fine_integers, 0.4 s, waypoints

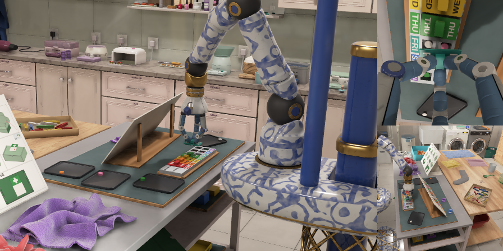R 379 -53 81, -1 1 -100, 93 -37 -1, 9, tips 0 -14 146, 10 7 146, -9 5 145. Base. Camera -315 1576 608, 39 -88 -26, -91 -41 4
37897,-5346,8063,-25844,-17587,57,862,0,-1353,14556,1034,722,14555,-935,538,14487,0,0,0

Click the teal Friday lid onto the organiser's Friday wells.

37708,-5173,6081,-27007,-15741,41,0,0,447,13556,-866,-978,13055,965,-562,13187,1,21,0
